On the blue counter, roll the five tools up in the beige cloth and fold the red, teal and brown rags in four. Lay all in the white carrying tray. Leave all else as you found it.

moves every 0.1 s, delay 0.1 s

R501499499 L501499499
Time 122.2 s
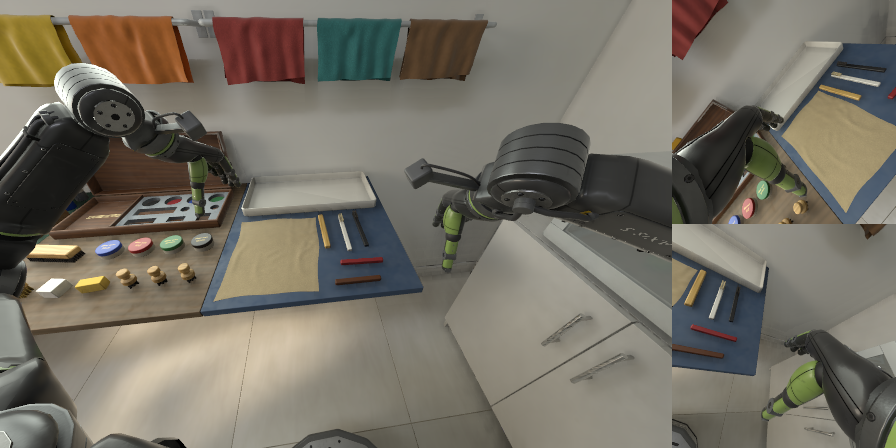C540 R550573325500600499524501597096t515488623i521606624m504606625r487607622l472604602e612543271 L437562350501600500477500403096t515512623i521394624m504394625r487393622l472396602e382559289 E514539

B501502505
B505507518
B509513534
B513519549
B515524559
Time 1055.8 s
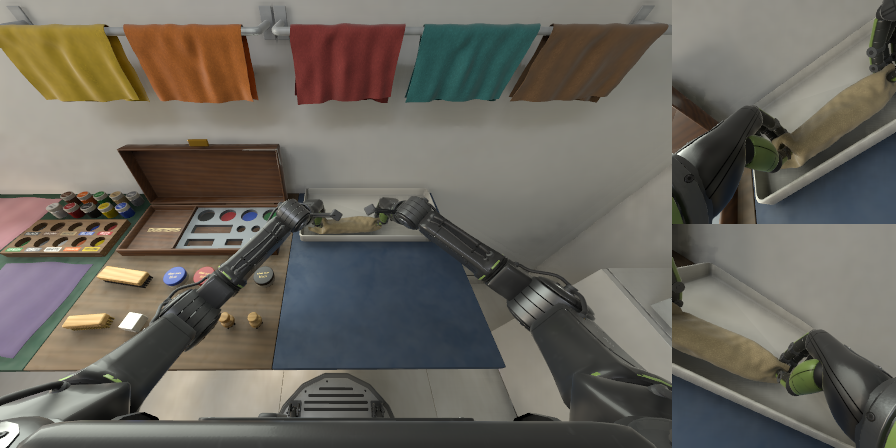C549 R536642375486598513500487599000t516544622i521558625m504557625r488553622l472555609e592599286 L486641375516598514492515401000t516458622i521442625m504445624r487448621l473446609e428610285 E500549

hold
hold
Rt500508497i500493498 Lt501494498i500507498
Rt500506498m500497499 Lt501495498i500506498
Rt500504498i500494498m500498499r500501500l500501500 Lt500496499i499505499m500499500r500499500l500499500
Rt499498500i499498499m501500500r500504500l500504500 Lt500502500i499502499m500497500r500495500l499496500
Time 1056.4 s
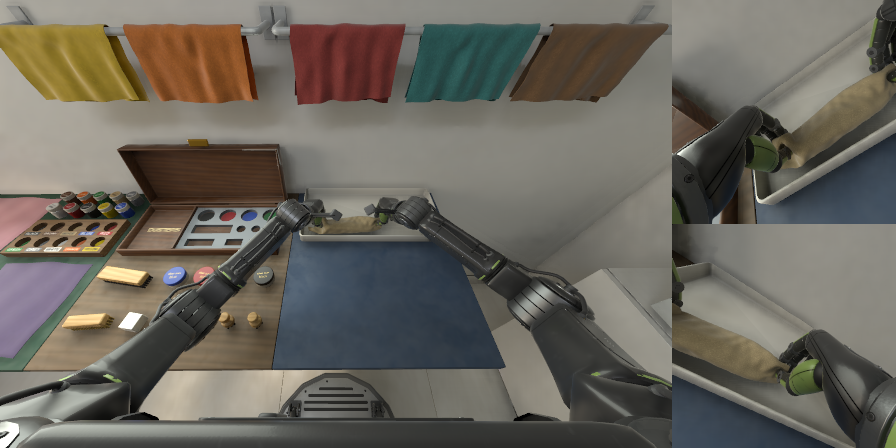C549 R536642375486598513500487599000t516544622i521558625m504557625r488553622l472555609e592598286 L486641375516598514492515401000t516458622i522442625m504445624r487448621l473446609e428610285 E500549

Rt499492502i499501500m501503500r500507500l500506500 L499499499t500507502i500498500m500495501r500492500l500494500
Rt499490502i500503500r500507500l500507500 Lt500508502i500497500m500495501r500493500l500494500
Rt499490502 Lt500507502m500497501l500495500
Rt499495501i500503501m500502501 L500499499t500503500
Rt500495501i500505501m500504501r500504500l501504500 Lt500505500i500496500m500496500r500495500l500495500
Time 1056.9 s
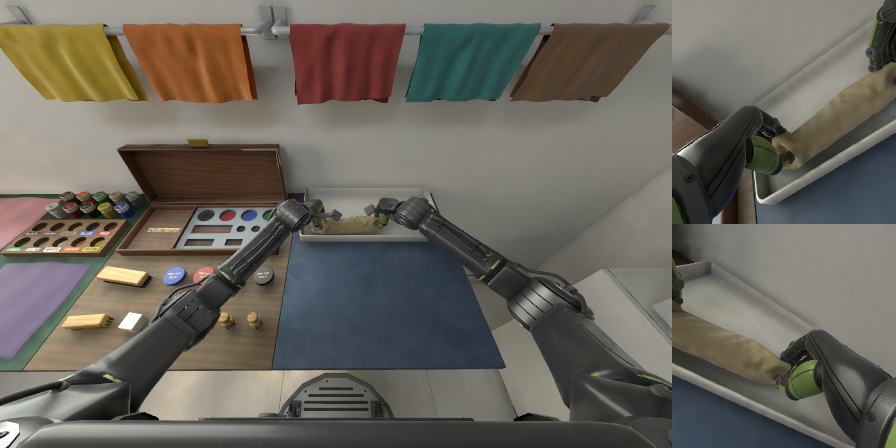C549 R536642375486598513500487599013t515533624i521562625m504560625r488561622l472563609e592599285 L486641375516598514492515401012t515466625i521440625m504440625r487440621l473438609e428610284 E500549

R501502498t500497500i500504500r500504500
Rl500503500 Lr500497500
R500498499r500501500l500501500
Rt500497500i500502500m500504500r500504500l500503500 Lt500504500i500496500m500497500r500497500l500497500
Rr500503500l500503500 L499498499m500497500
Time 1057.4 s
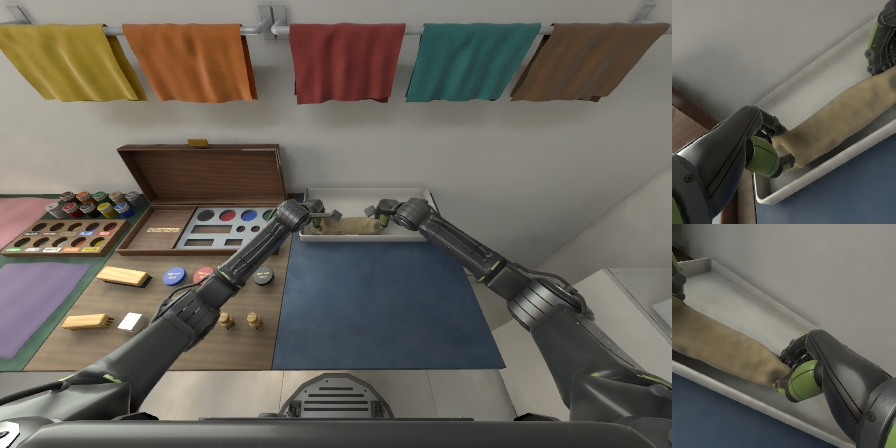C549 R536643375486598512500488599021t515529624i521566625m504564626r487565622l473567609e592599285 L486641374516598514492515401020t515471624i521436625m504436625r487435621l473433609e428611284 E500549

Ri500501500
Lt500501500r500499500l500499500
R500498499t500496500i500502500m500503500r500503500l500503500 L499498499t500503500i500497500m500497500r500497500l500496500
R501496499t500499500i499500500m500500499r500501500l500501500e502496502 L499497499t500501500i500499500m500499500r500499500l500498500
R502494499t500495500i500505500m500504499r500505500l500505500 L498495499t500505500i500495500m500495500r500495500l500495500
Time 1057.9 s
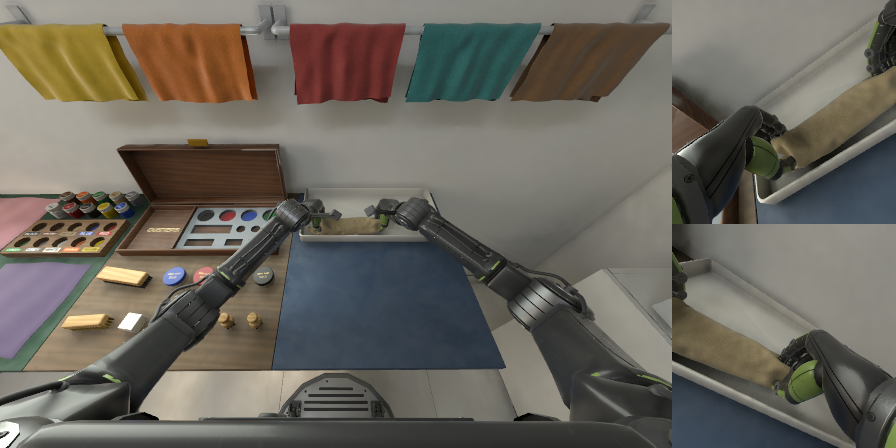C549 R536643375486598512500488599029t515525624i521569625m504569626r487569622l472571609e592599285 L485640374516598514492515401029t515475624i521431625m504432625r487431621l473429609e428610284 E500549

R503492499t500499500i500501500m500501500r500501500l500501500 L498492499t500501500i500499500m500499500r500499500l500499500
R503491499t500495500i500505500m500505500r500505500l500505500 L497491499t500505500i500496500m500495500r500495500l500496500
R503490499t500499500i500501500m500501500r500501500l500501500 L497491499t500501500i500499500m500499500r500499500l500499500
R503489498501499500500t500496500i500504500m500504500r500504500l500504500 L497490499501501500500t500504500i500496500m500496500r500496500l500496500
R503488497502499499500t500499500i500501500m500501500r500501500l500501500 L498488498502501501500t500501500i500499500m500499500r500499500l500499500
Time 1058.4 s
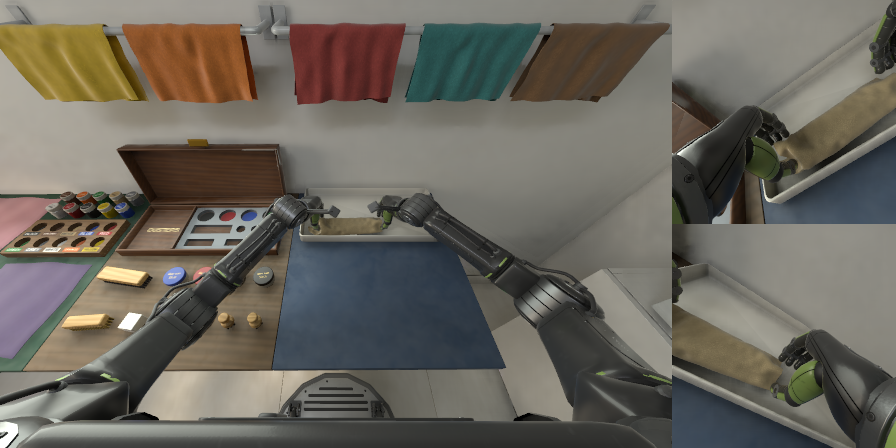C549 R538639375486598512499488599036t515522624i521573626m504573625r487573622l472575609e594597285 L485637374516598514492515401037t515479624i521427625m504427625r487427621l473425610e427610285 E500549

R503486495503498498500t500497500i500503500m500503500r500503500l500503500 L498486495502501502500t500503500i500498500m500497500r500497500l500497500
R503483494504497498500t500499500i500501500m500501500r500501500l500501500 L498484493503501502500t500501500m500499500r500499500l500499500
R503482493505496498500t500498500i500502500m500502500r500502500l500502500 L498484493505501502500t500502500i500498500m500498500r500498500l500498500
R502483492506496498500i500501500m500501500l500501500 L498485492505502502500i500499500m500499500r500499500
R502485492506496498500t501498500 L498487493504502502500i500499500
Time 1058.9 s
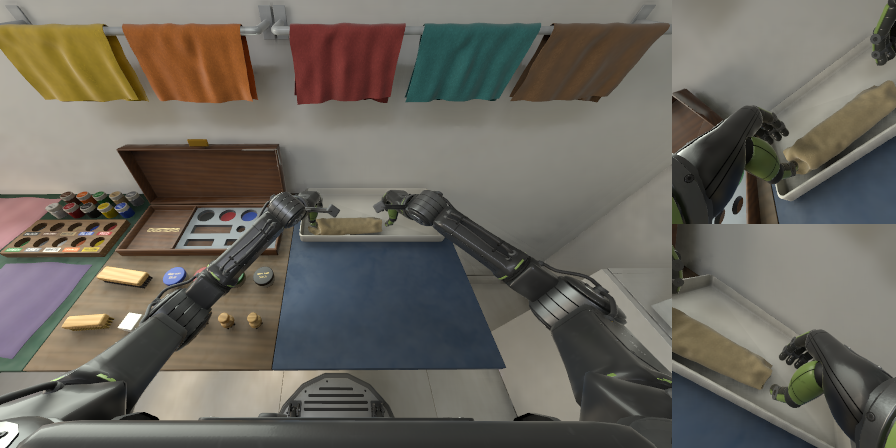C549 R540631372488598519494480598042t514519624i521576626m504576625r487576622l472578610e599594283 L484629372513597520489521403043t514482624i521424625m504424625r487424622l473422610e424609284 E500549

R501487493505497498500 L498489494504501502500
R501491496503498499500 L499492495502501502500
R500496498
hold
hold
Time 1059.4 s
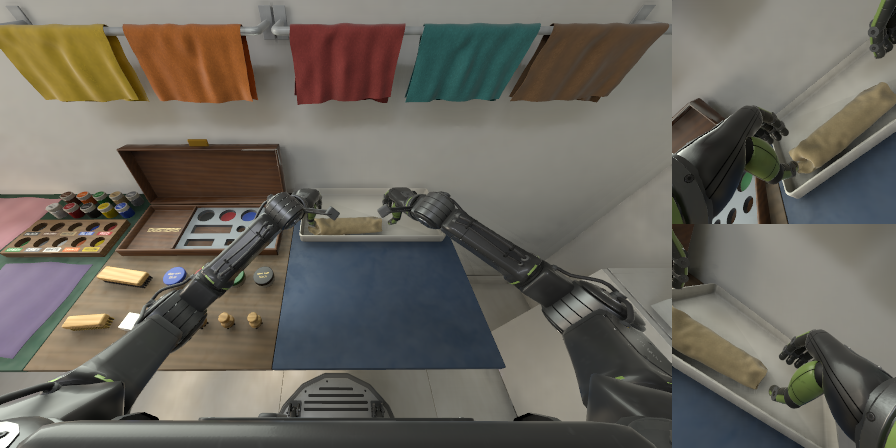C549 R541627370489596524489474596044t515517624i521576626m504576625r487577622l472578610e602593281 L483625370510597524486525404044t514482624i521424625m504424625r487423621l473421610e422609284 E500549

hold
hold
hold
hold
L500498499
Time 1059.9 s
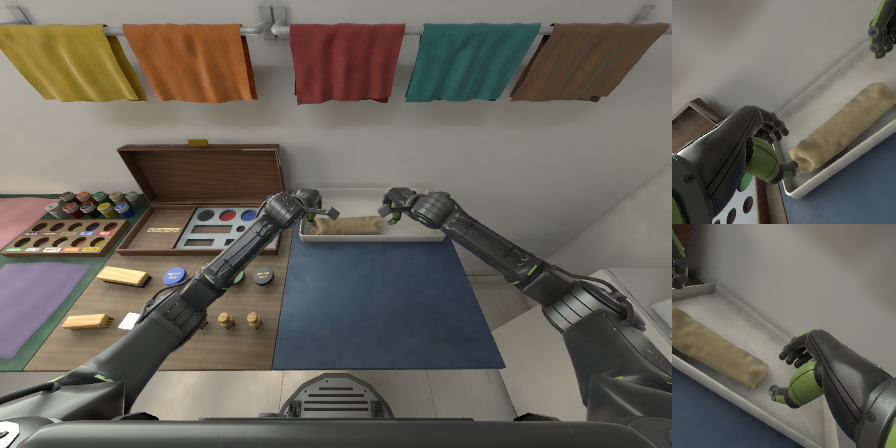C549 R541627370489596524489475596044t515517624i521576626m504576625r487577622l472578610e602593281 L483625370510597524487525404044t514482624i521424625m504424625r487423621l473421610e422609284 E500549

hold
hold
hold
hold
hold
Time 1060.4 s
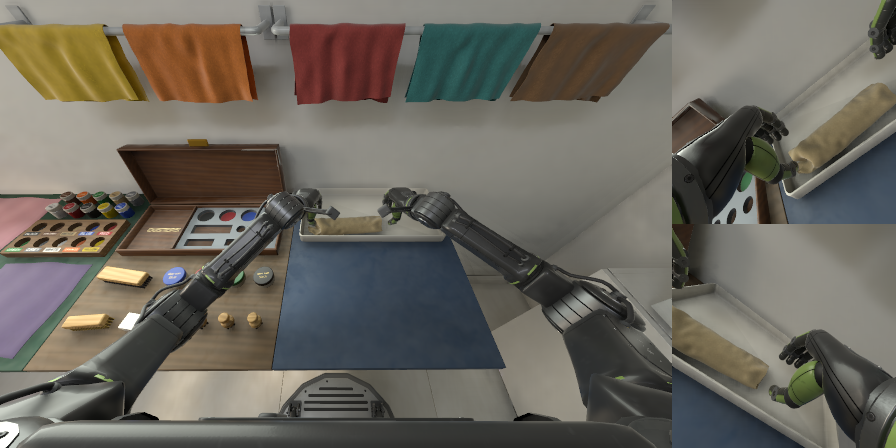C549 R541627370489596524489475596044t515517624i521576626m504576625r487577622l472578610e602593281 L483625370510597524487525404044t514482624i521424625m504424625r487423621l473421610e422609284 E500549

hold
hold
hold
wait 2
B505500500
B515499500
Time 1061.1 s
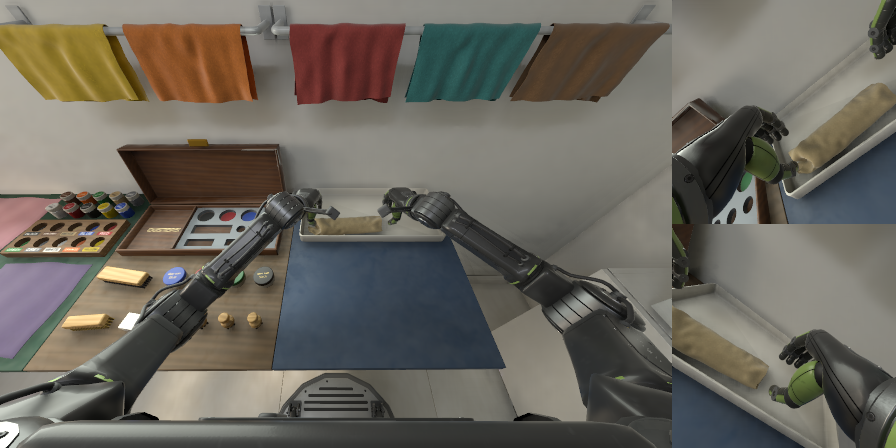C549 R541627371489596524489475596044t515517624i521576626m504576625r487577622l472578610e602593281 L483625370510597524487525404044t514482624i521424625m504424625r487423621l473421610e422609284 E500549

B526498501
L500502504500500500500 B531497501
B528497501
B516498500
hold
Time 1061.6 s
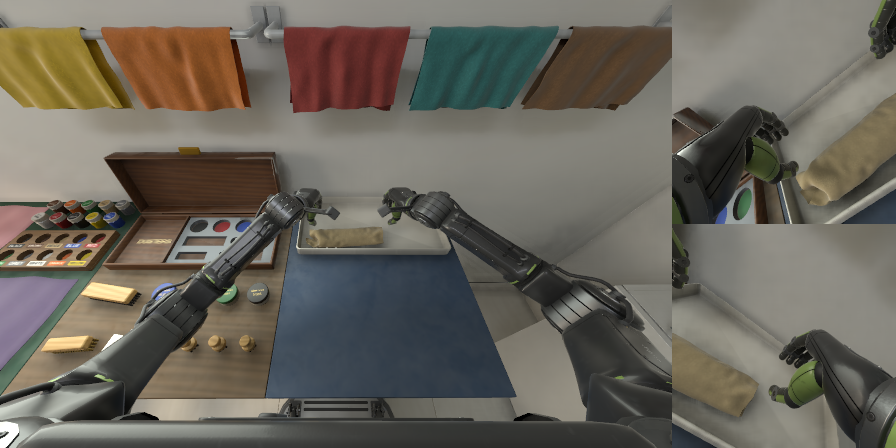C550 R541628370489597523489475596044t515517624i521576626m504576625r487577622l472578610e602593278 L483626370510597523487525404044t514482624i521424625m504424625r487423621l473421610e422609280 E500549

hold
hold
hold
hold
hold
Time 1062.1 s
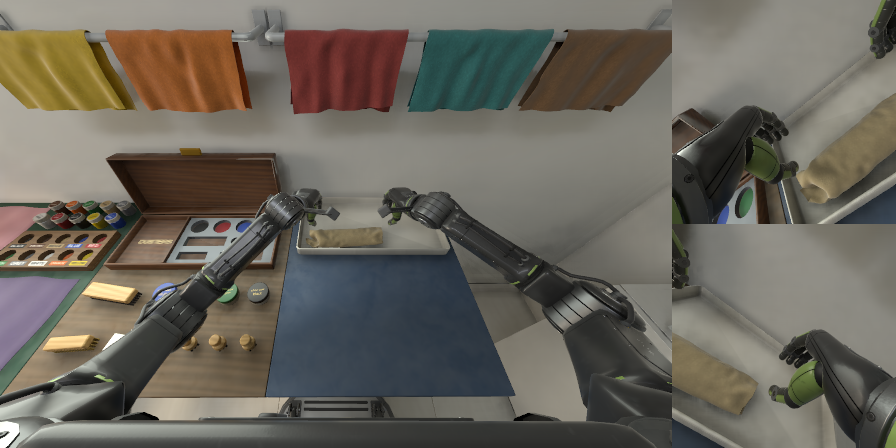C549 R541626371489596524489474596044t515517624i521576626m504576625r487577622l472578610e602593282 L483625371510596524487525404044t514482624i521424625m504424625r487423621l473421610e422609284 E500549

hold
hold
hold
R498491495502500500500t500502500i500498500m500498500r500498500l500499500 L498491495502500500500t501499500i500502500m500502500r500502500l499501500
R497483493503499500500t500505500i500497500m500499500 L498484493503500500500t501496500m500501500l499502500
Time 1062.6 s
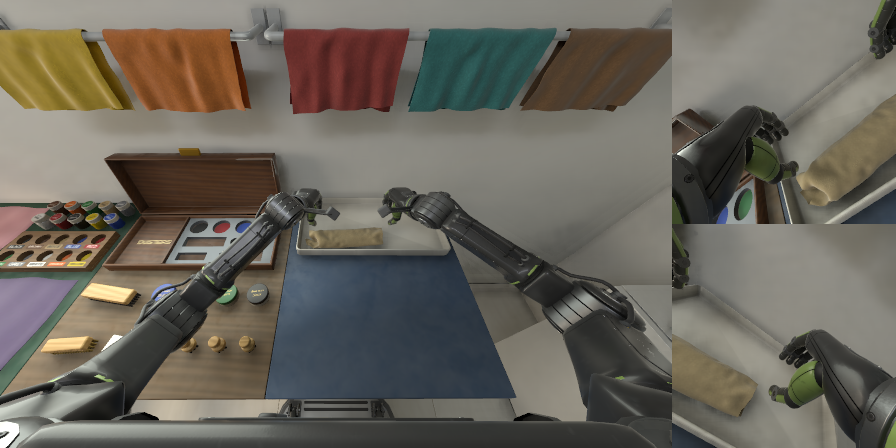C549 R541626370489596525489474596044t515517624i521576626m504576625r487577622l472578610e602593281 L483625370510596524486526404044t514482624i521424625m504424625r487423621l473421610e422609284 E500549

R496477490504499500500t500501500i500499500 L497478490505500499500t500499500i500499500
R495474488505499500500 L496476488506500499500i500501500m500501500
R495471486505499500500t500499500 L496472486506500500500t500501500
R495468485505499500500 L496469486506500500500i500501500
R495466486506498500500 L496468487507500499500
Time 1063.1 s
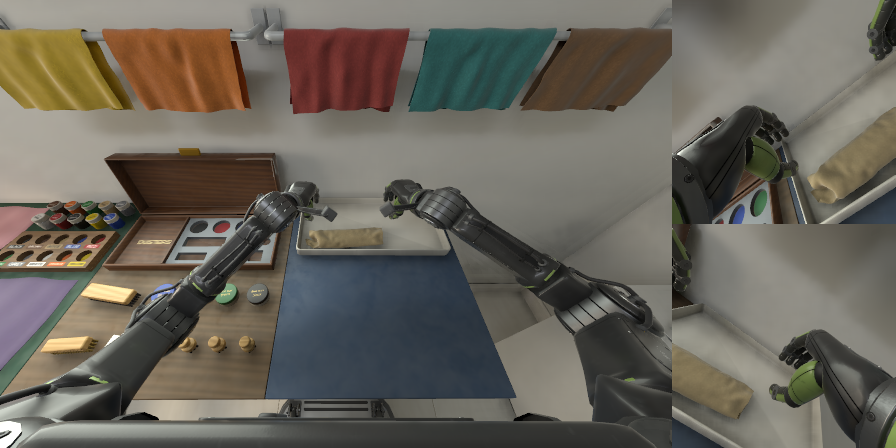C549 R538613365489594533488466593041t515519624i521575626m504575625r487575622l472578610e605592279 L482612364511593534487535407040t515481624i521426625m504426625r487425622l472423610e419609282 E500549

R496466487506499500500 L496468488507501499500
R496467488504499500500e504489504 L496468488505501499500
R495466489503499500500t500501500i500499500r500499500l500498500e503487507 L497467490504500500500t500499500r500501500l500501500
R495467491503499500500t500505500i500497500m500499500e501488508 L498468492504500500500t500494499i500503500m500501500
R496468493503500500500t499500500i500499500m499500500 L499468493504500499500t500499500i500499500m500500501e499488511
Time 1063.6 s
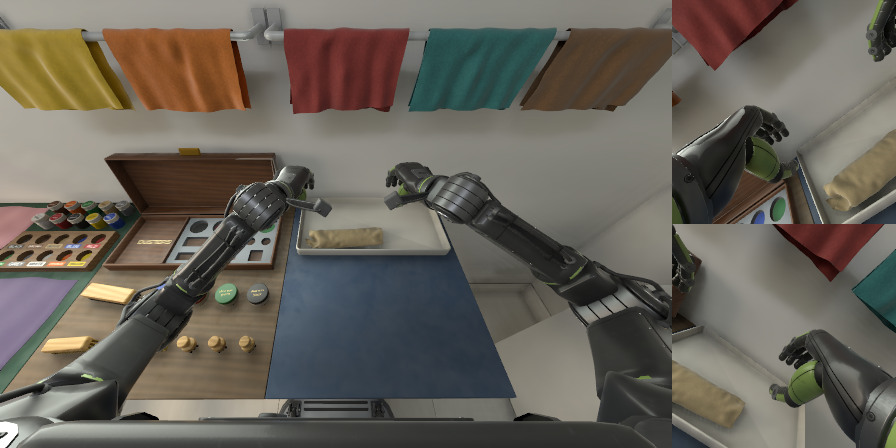C549 R536594359488591540486458590040t515520624i521574626m504575625r487574622l472576610e608586280 L480595359512589544486545412040t515480624i521426625m504426625r487426622l472423610e416607283 E500549

R496467493502500500500t499500500m500499500 L498467493503500499500i500501500m500501500
R496465492502499500500t500498500m500499500 L498466493503500500500
R496465493 L499466493503500500500i500501500
R496464494502500500500 L499465493503501500500
R496465494502500501500 L499464494502501500500
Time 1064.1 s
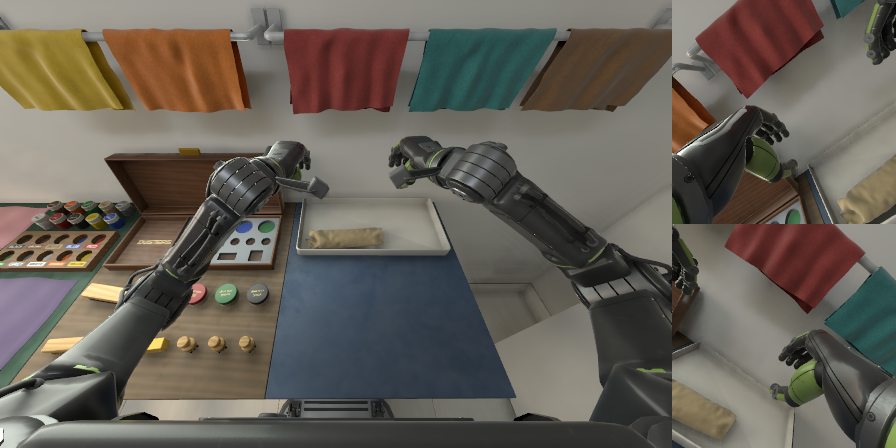C549 R534576356487589544486455588039t515520624i521573626m504574625r487574622l472576610e607580285 L480577355513586549487551415038t515479624i521427625m504427625r487426622l472424610e417601290 E500549

R496464494 L498463495502500500500
R497463494501500500500 L499463495502500499500
R497464495501500500500 L499465496
R496465497 L499465497501500500500
R496464498e493479513 L499464498501500500500
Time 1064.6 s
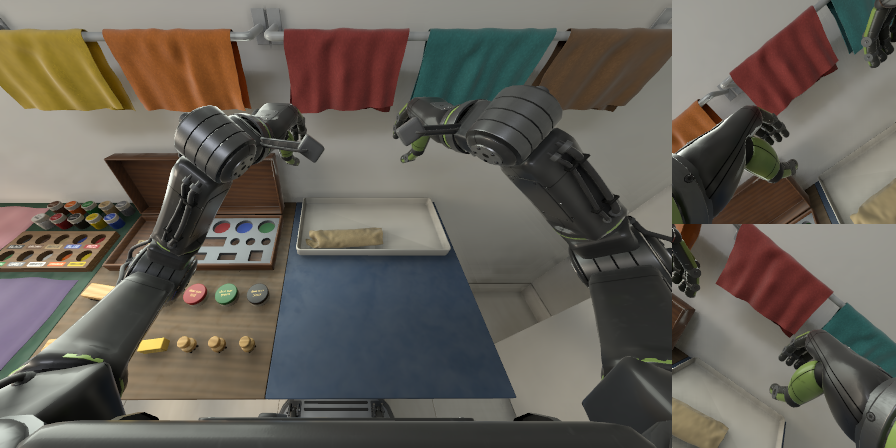C549 R533557354487588546486452587039t515520624i521573626m504573625r487574622l472576610e604571292 L479557353514584552486553417038t515479624i521427625m504427625r487426622l472424610e420590299 E500549

R497464498e492477512 L499464499
R497463499500500501500e492478511 L499463500500500499500
R497462501499500501500 L499463501
R497461502498500501500 L500461502499499499500
R497461502498500501500 L500461503498499499500e508465511
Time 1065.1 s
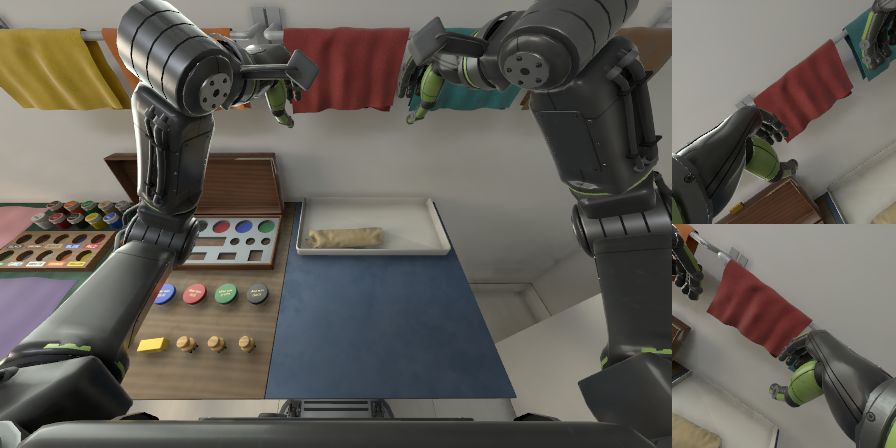C549 R531537354485588545487453587039t515520624i521573626m504573625r487574622l472576610e598558299 L479538354514584552487554417038t515479624i521427625m504427625r487426622l472424610e425575307 E500549

R497463503498501501500 L499463504498500499500e505465508
R497464504497501501500 L499464505498500499500e498465505
R497467505496501500500 L499467505498499499500e498465503
R497470506496501500500 L498470506498498499500e501469502
R497475507496501501500e492487502 L500475507497499499500e502473500
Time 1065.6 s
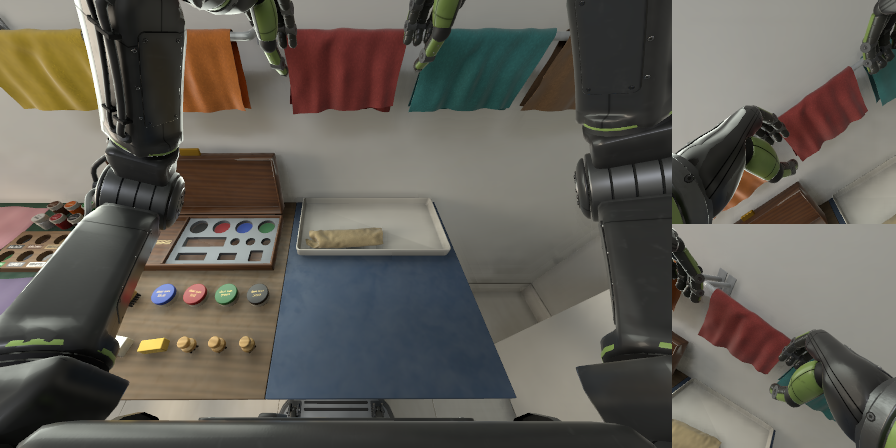C549 R530519357485591539488459590039t515520624i521573626m504573625r487574622l472576610e590543304 L479519357515586548489550414038t515479624i521427625m504427625r487426622l472424610e428556311 E500549

R497477512493502501500 L500477512495499499500e501471499
R497479518489502500500 L500480518492498499500e500468497
R496480524487502500500 L500481523489498499500e503461495
R497484527486503501500 L500484527488497499500e507460493
R497488527488503501500 L500488527490497499500e509465493
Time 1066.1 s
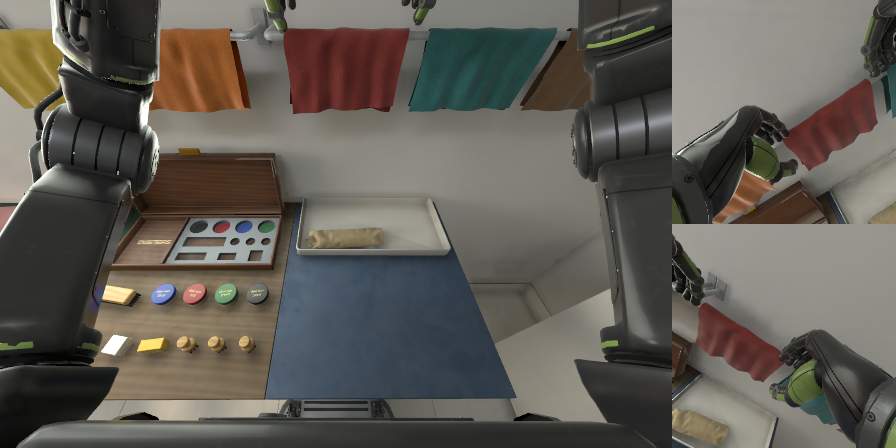C549 R529508366485596521492477597039t515520624i521573626m504573625r487574622l472576610e578528305 L479508366515593534492536407038t515479624i521427625m504427625r487426622l472424610e429537310 E500549

R498492525491502500500 L500491525493498499500e512472494
R500498522495501500500 L500497522497499499500e509485496
R500503518 L501503518
R500507516 L501507515
R500509515 L501510515
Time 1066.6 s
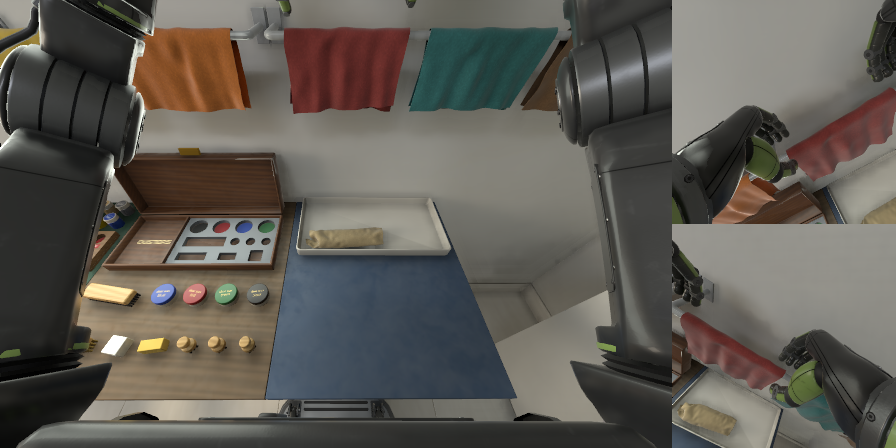C549 R528506378484598509494490599039t515520624i521573626m504573625r487574622l472576610e564516304 L480506378516595526495527404038t515479624i521427625m504427625r487426622l472424610e434524307 E500549

R500509512 L500510512
R500507508 L500508508500500500500
R500504503 L500504503
hold
L500499498
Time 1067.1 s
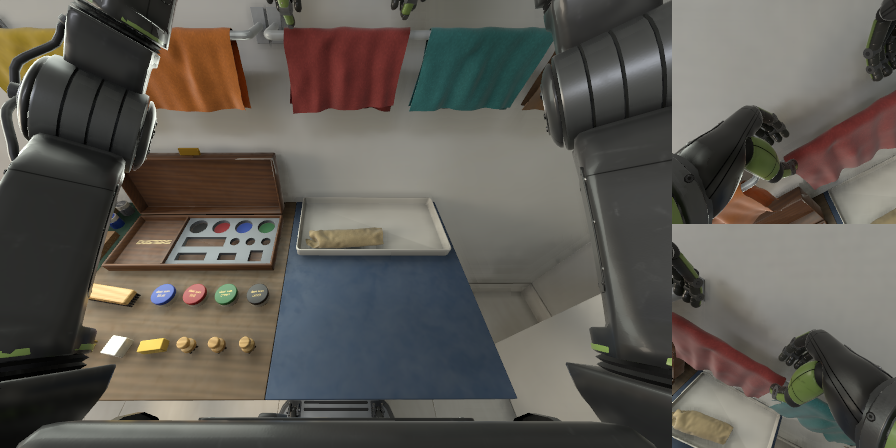C549 R528511384484598510494489599039t515520624i521573626m504573625r487574622l472576610e561517304 L480511383516595525495526404038t515479624i521427625m504427625r487426622l472424610e435526308 E500549

R500499498
R500500499t500501500
R500502500 L500501499502500501500
R501504501498500500500i500499500r500499500 L501503498503500501500t500499500r500501500l500501500
R502506502497500500500m500499500 L501504497504499501500
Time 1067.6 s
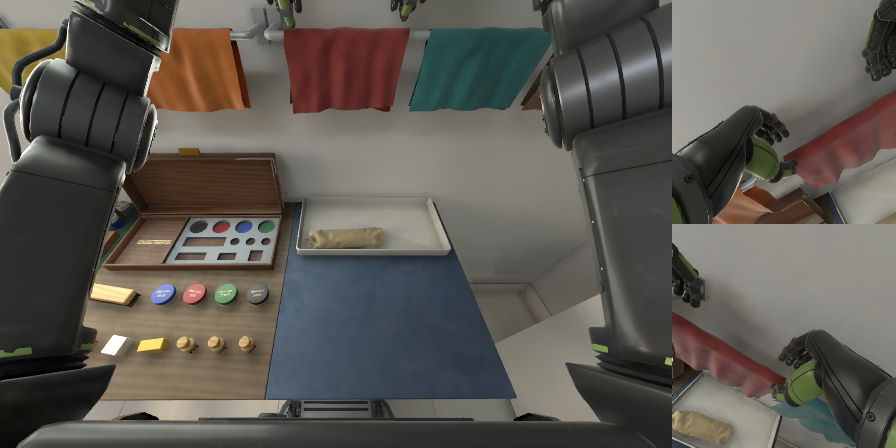C549 R528511384484598510494489599038t515521624i521573626m504573625r487574622l472576610e561517305 L480511384515595527495528404038t515479624i521427625m504427625r487426622l472424610e435527308 E500549

R502506502497500500500 L500504497505499502500
R502506502 L500505497504500502500i500501500
R501505501499500500500 L501505498503500501500
R501505500 L501504498
R501505499 L500503498l500501500
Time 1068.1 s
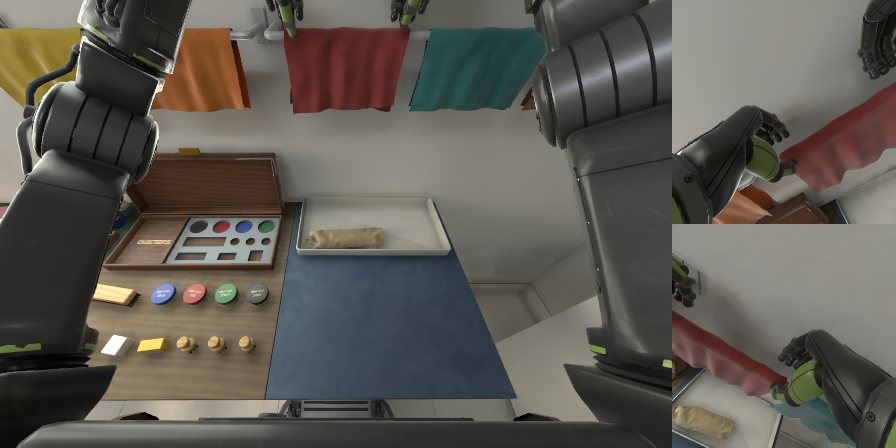C549 R529515386484599505494494600037t515521624i521572626m504573625r487573622l472576610e559517304 L480514383512593534495535406037t515479624i521428625m504427625r487427621l472425610e432532309 E500549

R501505498 L500503498m500501500
R500504497 L500503499m501500500r500501500
R500504498 L500503499t500495499i500502500m500501500
R500504498 L499502498t500499500i500501500
R500503498 L499502498
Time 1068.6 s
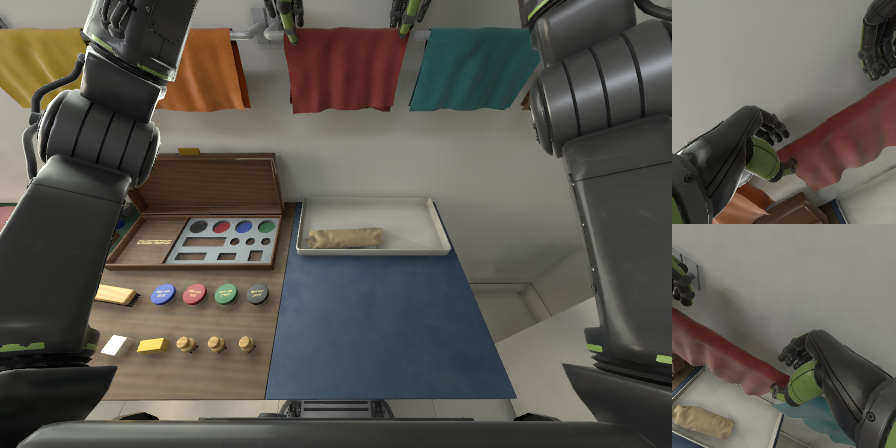C549 R529518386484599505494494600037t515521624i521572626m504573625r487573622l472576610e561520306 L480516383512593534495535406033t515476624i521429625m504428625r487428621l472425610e431534309 E500549

R500502498 L500502498t500501500l500501500
R500502498 Lt500501500
R500502498 L500501499
hold
hold
